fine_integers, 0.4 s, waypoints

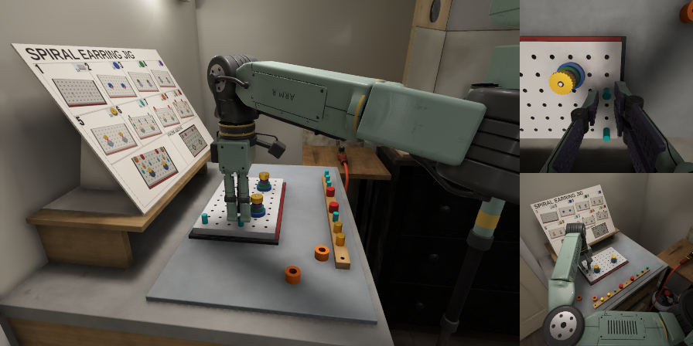R 712 110 69, 0 0 -100, -1 100 0, 21. Base. Camera 601 588 345, 14 -91 -38, -99 -14 -1
71249,11005,6887,87,-31405,14,2081,0,0,0

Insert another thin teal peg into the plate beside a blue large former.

66356,9593,11044,81,-31399,9,1786,-8,22,2
